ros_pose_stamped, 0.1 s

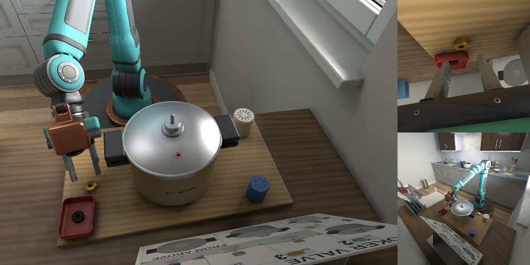R 628 -289 60, 70 -11 -70, 15 99 0, 41. Camera 1046 -265 614, -55 37 -75, 50 86 6
pose: {position: {x: 0.6283, y: -0.2892, z: 0.0601}, orientation: {x: 0.070, y: 0.920, z: -0.029, w: 0.385}}
gripper: {position: 0.0415}

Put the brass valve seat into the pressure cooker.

pose: {position: {x: 0.6302, y: -0.2889, z: 0.0548}, orientation: {x: 0.066, y: 0.920, z: -0.027, w: 0.385}}
